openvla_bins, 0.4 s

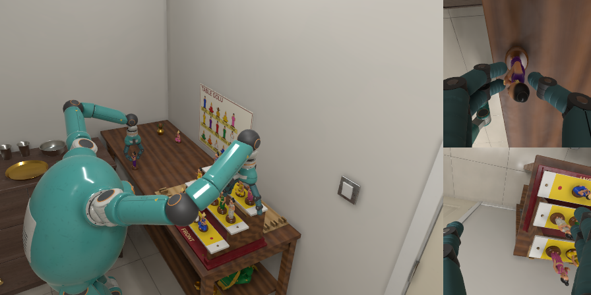R 74 186 1197, -5 89 46, -71 -35 61, 126, tips 0 -75 145, 12 75 146, -12 74 146. L -506 57 2002, -5 89 46, 91 -15 39, 25, tips 0 22 145, 12 -20 147, -12 -22 146. Base. Camera 1907, 5 -89 -45

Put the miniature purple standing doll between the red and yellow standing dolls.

128 128 128 128 128 128 255 128 128 128 128 128 128 128 128 128 128 128 128 128 128 128 23 128 123 128 128 132 128 128 131 128 128 128 128
